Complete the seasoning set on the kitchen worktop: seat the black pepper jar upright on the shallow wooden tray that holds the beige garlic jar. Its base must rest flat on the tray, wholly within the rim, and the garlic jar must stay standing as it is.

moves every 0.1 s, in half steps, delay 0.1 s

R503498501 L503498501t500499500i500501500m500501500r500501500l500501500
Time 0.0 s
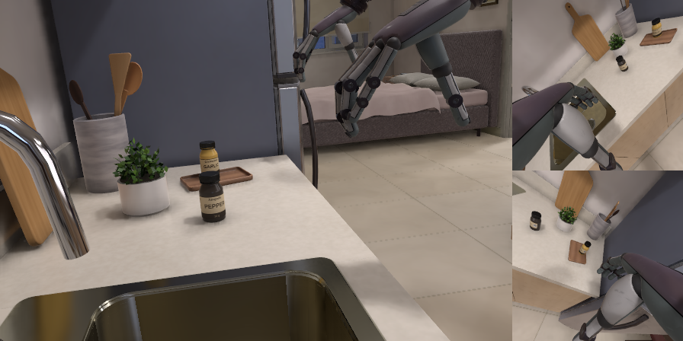C515 R541517513500600500400500510114t515476637i521609641m504609641r487610636l472611618e652422523 L543524387500600500600500490114t515524637i521391641m504391640r487390636l472389618e650423382

L492498507503498501500t500489502i500512500m500512500r500512500l501510503
L476498519506494503500t500488502l501511502
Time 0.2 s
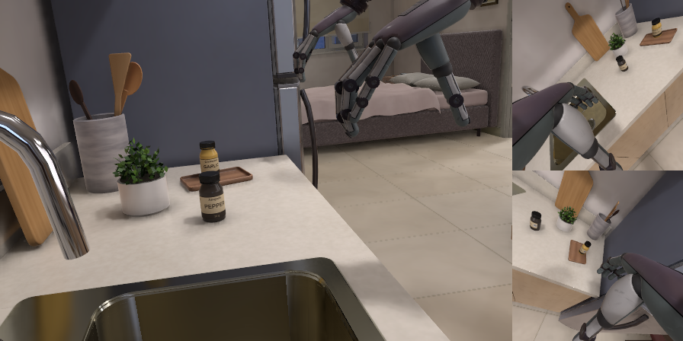C515 R541517513500600500400500510114t515476637i521609641m504609641r487610636l472611618e652422523 L543524387500600500600500490111t515521638i521395641m504394641r487394636l472393620e649423382

L451498536512488505500t500484501i500511500m500512500r500512500l500514501
L427498550518482508500t500486500i500512500m500512500r500512500l500512500
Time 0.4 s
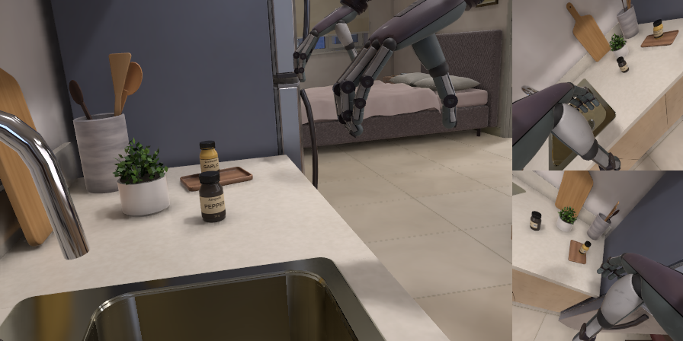C515 R541517513500600500400500510114t515476637i521609641m504609641r487610636l472611618e652422523 L540524389499600503600501493093t515511640i521403641m504403641r487403636l473402621e647423383

L407502564522478510500t500489500i500512500m500512500r500512500l500511500
L395502571526476513500t500495500i500510500m500505500r500505500l500505500
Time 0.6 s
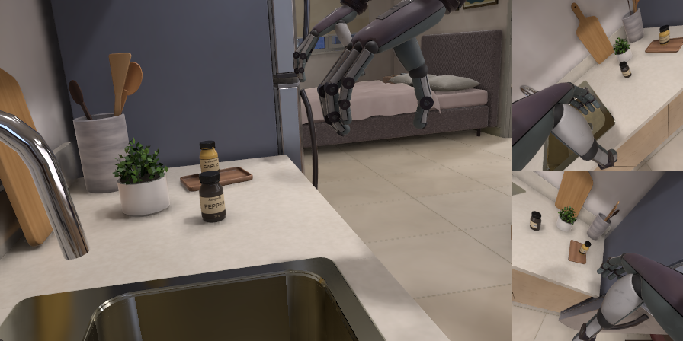C515 R541517513500600500400500510114t515476637i521609641m504609641r487610636l472611618e652422523 L533524394497600509600503499075t515502639i521412641m504412641r488411636l473410621e642425386

L388504577528474512500t500498500m500505500r500505500l500503500
L386504578529474513500t500491501i500503500m500502500r500503500
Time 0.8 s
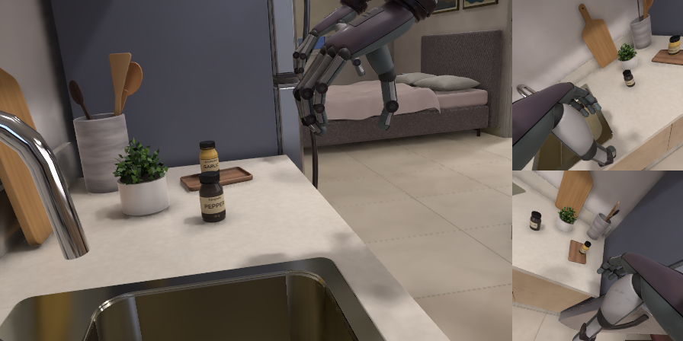C515 R541517513500600500400500510114t515476637i521609641m504609641r487610636l472611618e652422523 L524525401493598516600506506070t515500639i521416641m504414641r488413636l473412621e635427390

L387508580529472513500t500500501i500501500m500501500
L387512580529472513500t500493500i500505499m500502499
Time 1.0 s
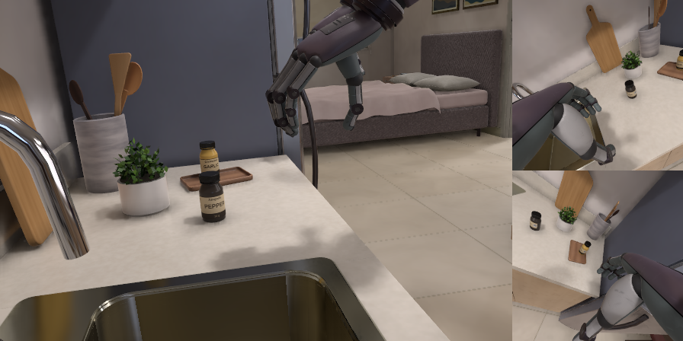C515 R541517513500600500400500510114t515476637i521609641m504609641r487610636l472611618e652422523 L514525407488597523599509514065t515496640i521417641m504415641r488416636l473413621e628430396

L389514579529472513500t500504499i500499500m500501500
L388518577529474513500
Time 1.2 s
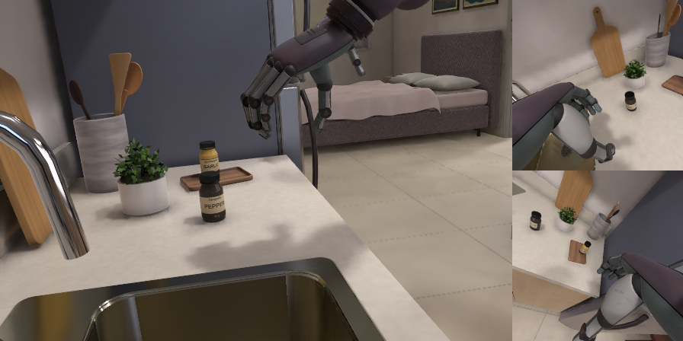C515 R541517513500600500400500510114t515476637i521609641m504609641r487610636l472611618e652422523 L505526414483594529597510523062t515495640i521419640m504416640r488416636l473413621e622434402

L388524577529474513500
L390532578529472513500
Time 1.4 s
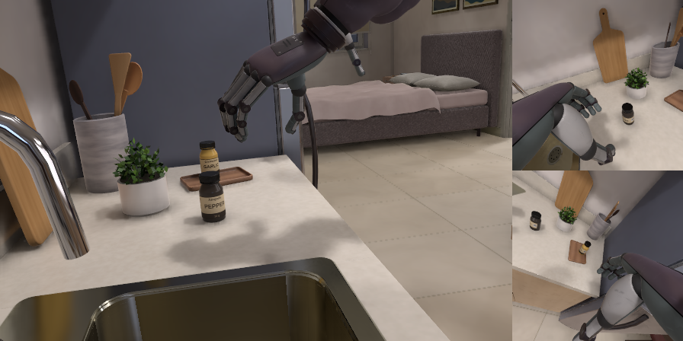C515 R541517513500600500400500510114t515476637i521609641m504609641r487610636l472611618e652422523 L498528419479592534595511528067t515499639i521417641m504416640r488416636l473413621e619436406

L397540574526474513500
L408548568526474513500
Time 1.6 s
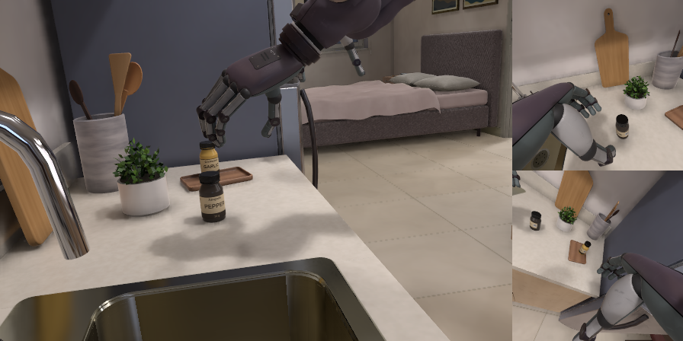C515 R541517513500600500400500510114t515476637i521609641m504609641r487610636l472611618e652422523 L486531427472587541592511538068t515500639i521416641m504416641r488416636l473413621e609446416

L426550555520480511500
L444550540514486508500
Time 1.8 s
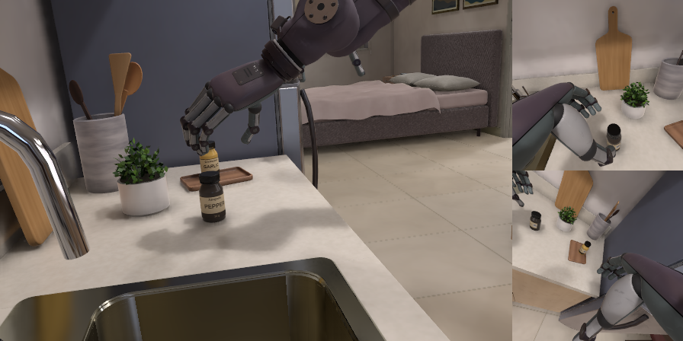C515 R541517513500600500400500510114t515476637i521609641m504609641r487610636l472611618e652422523 L479535432467583544589511545068t515500639i521416641m504416641r488416636l473413621e605453422

L466538525507492505500
L484522512
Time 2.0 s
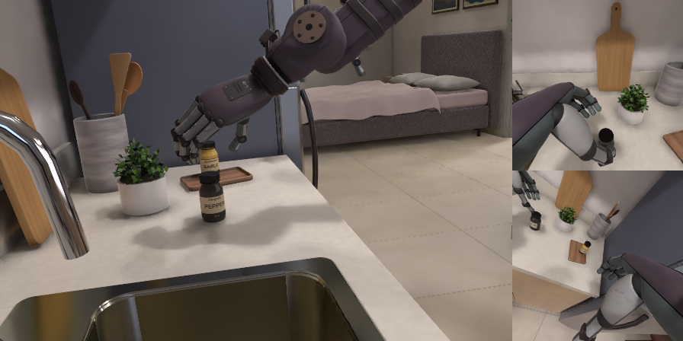C515 R541517513500600500400500510114t515476637i521609641m504609641r487610636l472611618e652422523 L475539435465582546587511547068t515500639i521416641m504416641r488416636l473413621e602459426

hold
hold
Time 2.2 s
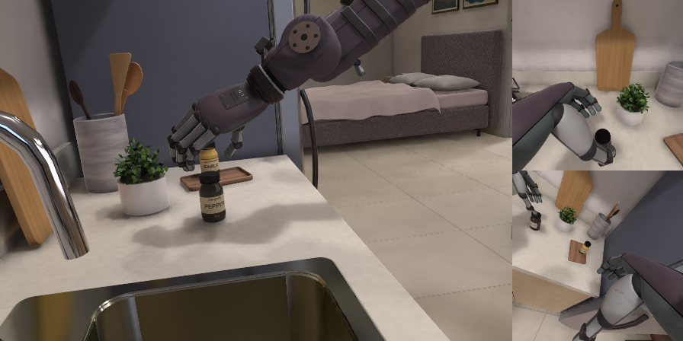C515 R541517513500600500400500510114t515476637i521609641m504609641r487610636l472611618e652422523 L474540435464581546587511548068t515500639i521416641m504416641r488416636l473413621e602460426

hold
hold
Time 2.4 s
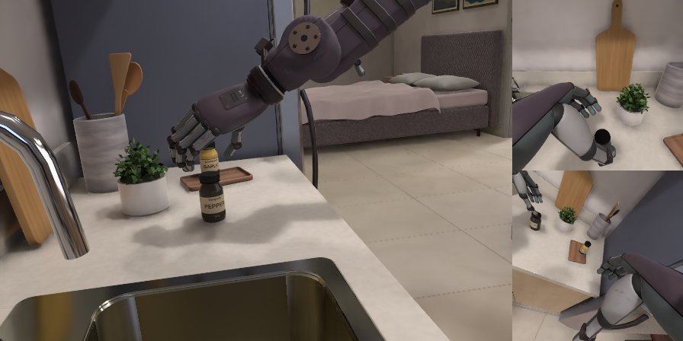C515 R541517513500600500400500510114t515476637i521609641m504609641r487610636l472611618e652422523 L474540435464581546587511548068t515500639i521416641m504416641r488416636l473413621e601460427

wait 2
L503496498
hold
L503496498
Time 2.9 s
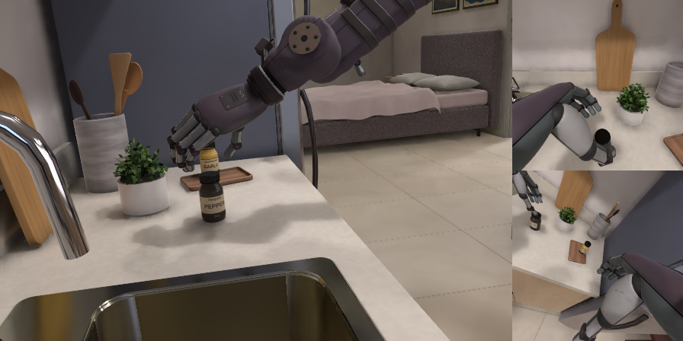C515 R541517513500600500400500510114t515476637i521609641m504609641r487610636l472611618e652422523 L474540435464581546587511548068t515500639i521416641m504416641r488416636l473413621e601460427

hold
hold
L503514501t500496500i500505500m500505500r500505500l500505500
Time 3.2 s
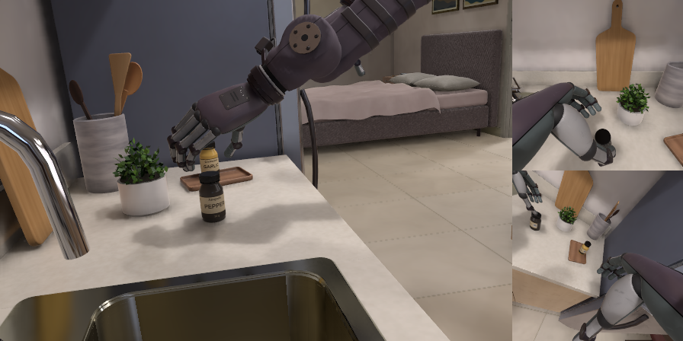C515 R541517513500600500400500510114t515476637i521609641m504609641r487610636l472611618e652422523 L474540435464581546587511548068t515500639i521416641m504416641r488416636l473413621e602460427

L503532501
L503556501t500496500i500505500m500505500r500505500l500505500
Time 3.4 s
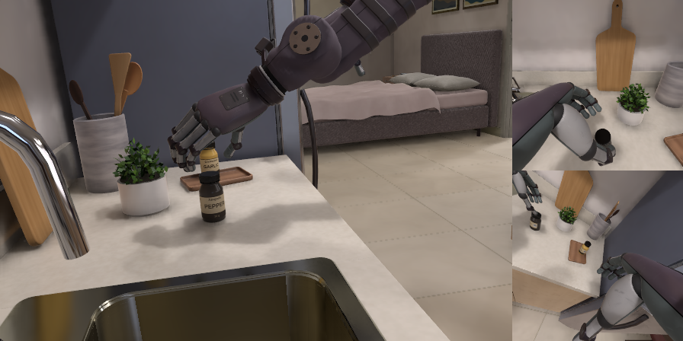C515 R541517513500600500400500510114t515476637i521609641m504609641r487610636l472611618e652422523 L474541435464581546587512548064t515498639i521419641m504419641r488418636l473416621e601460427

L502568499t500497500
L502570499i500502500
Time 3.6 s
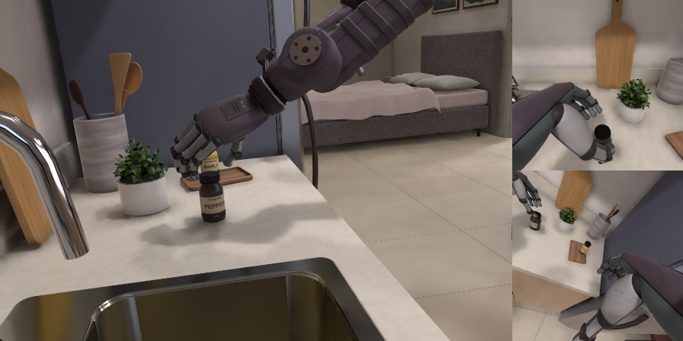C515 R541517513500600500400500510114t515476637i521609641m504609641r487610636l472611618e652422523 L474547435464581546587511548058t515495639i521422641m504422641r488421636l473419621e600464428

L502564499t500489500i500507499m500504499
L503552501501498502500t500498500i500503499m500501499
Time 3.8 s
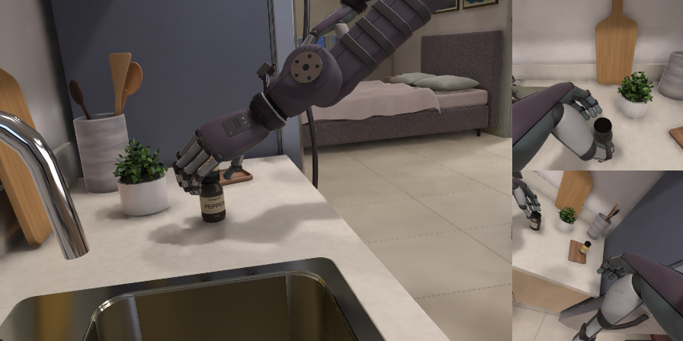C515 R541517513500600500400500510114t515476637i521609641m504609641r487610636l472611618e652422523 L474552435464581546587511548053t515492639i521424641m504423640r488422636l473419621e598468429

L503540501t500502500i500498500m500499500
L503522501
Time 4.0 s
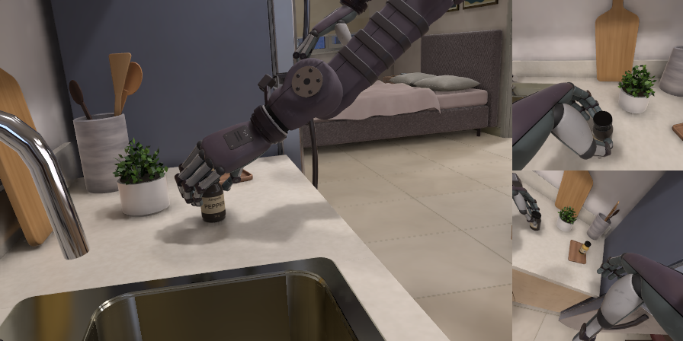C515 R541517513500600500400500510114t515476637i521609641m504609641r487610636l472611618e652422523 L474556435464581546587512549051t515491639i521425640m504423640r488422636l473419621e598470431

L503510501500500500500
hold
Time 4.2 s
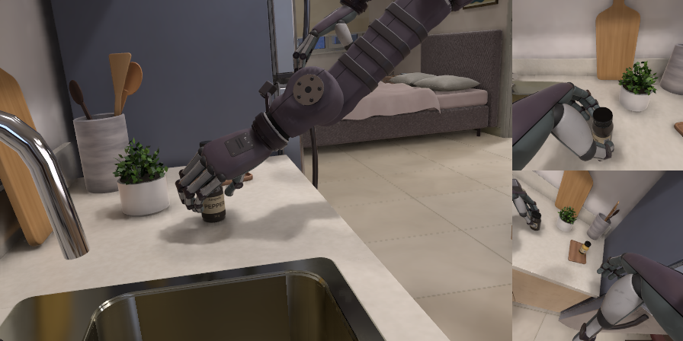C515 R541517513500600500400500510114t515476637i521609641m504609641r487610636l472611618e652422523 L474558435463581546587512549055t515493639i521423640m504422640r488422636l473419621e598471431

hold
hold
L502498499t500496500i500505500m500505500r500505500l500505500
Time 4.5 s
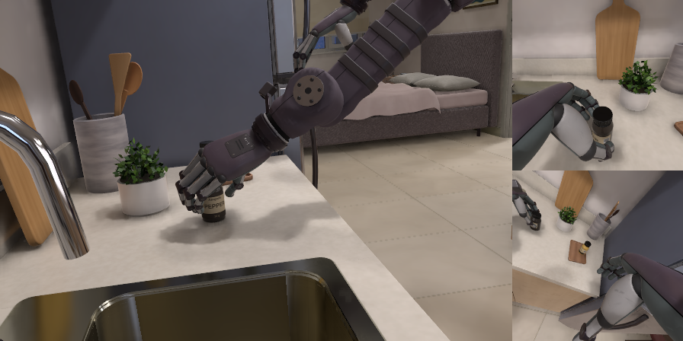C515 R541517513500600500400500510114t515476637i521609641m504609641r487610636l472611618e652422523 L474558435464581546587512549056t515493639i521423640m504422640r488422636l473419621e597471431

hold
Li500505500m500505500r500505500l500505500
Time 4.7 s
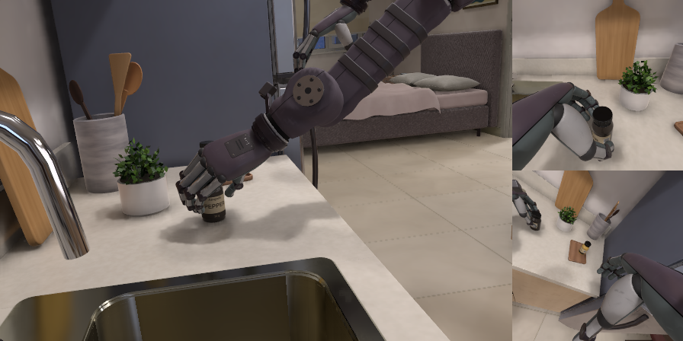C515 R541517513500600500400500510114t515476637i521609641m504609641r487610636l472611618e652422523 L474558435464581546587512549049t515491639i521426640m504426640r488426636l473423621e597471431

Lt500498500i500505500m500505500r500505500l500505500
Li500505500m500505500r500505500l500505500
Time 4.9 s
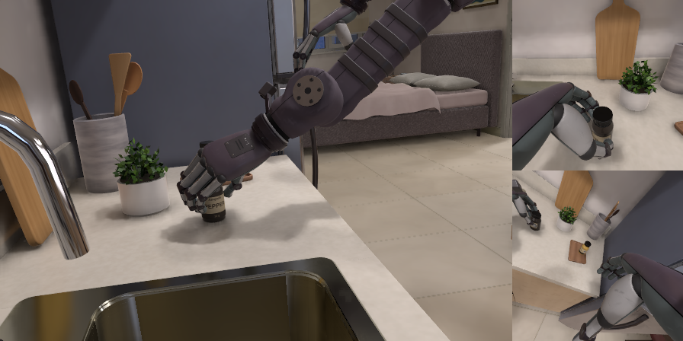C515 R541517513500600500400500510114t515476637i521609641m504609641r487610636l472611618e652422523 L474558435464581546587511548045t515489639i521429640m504429640r488428636l473426621e597471431

Lt500498500i500505500m500505500r500505500l500505500
Lt500497500i500505500m500505500r500505500l500505500
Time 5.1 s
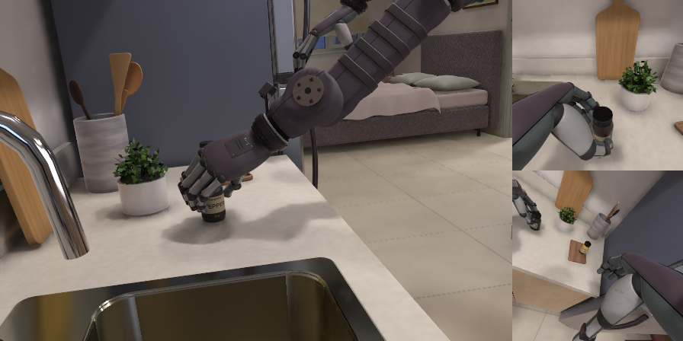C515 R541517513500600500400500510114t515476637i521609641m504609641r487610636l472611618e652422523 L474558435464581546587511549041t515488639i521432641m504432640r488432636l473429621e597471431

Lt500496500i500505500m500505500r500505500l500505500
Lt499500500i500499500m500505500r500505500l500505500
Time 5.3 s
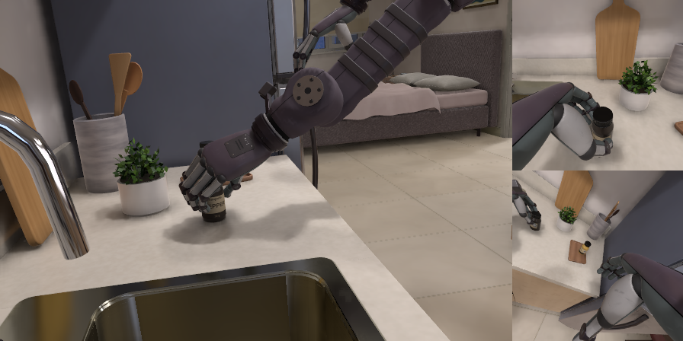C515 R541517513500600500400500510114t515476637i521609641m504609641r487610636l472611618e652422523 L474558435464581546587512549039t515488640i521434641m504435640r488434636l473432621e597471431

Lt500498500i500501500m499500500r500505500l500505500
Lt500493499i500504498m500500499
